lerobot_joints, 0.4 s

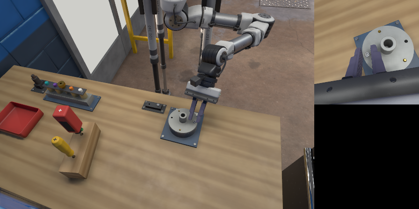R joints -93 82 81 135 107 62 -25, 691 102 78, 65 -22 -73, -33 -94 -1, 18. Torso joints 588. Base. Camera 1073 79 681, -57 -16 -80, -14 99 -10
{"j1.pos": -92.5, "j2.pos": 81.6, "j3.pos": 80.6, "j4.pos": 134.7, "j5.pos": 106.8, "j6.pos": 62.5, "j7.pos": -24.6, "grip.pos": 16, "t1.pos": 588.2, "forward.pos": 0.0, "left.pos": 0.0, "turn_left.pos": 0.0}

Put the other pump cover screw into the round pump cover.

{"j1.pos": -87.7, "j2.pos": 88.3, "j3.pos": 76.2, "j4.pos": 142.6, "j5.pos": 108.7, "j6.pos": 73.5, "j7.pos": -48.9, "grip.pos": 21, "t1.pos": 588.2, "forward.pos": 0.1, "left.pos": 0.1, "turn_left.pos": 0.0}
